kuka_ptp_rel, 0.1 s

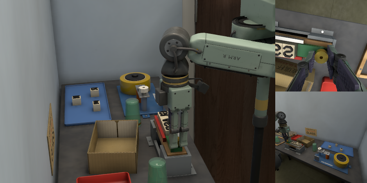R joints -96 99 74 117 74 100 154, 558 248 98, 0 0 -100, -6 100 0, 25. Torso joints 588. Base. Camera 881 1225 649, -21 -90 -38, -97 24 -4

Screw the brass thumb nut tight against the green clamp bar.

GRIP(19.8)
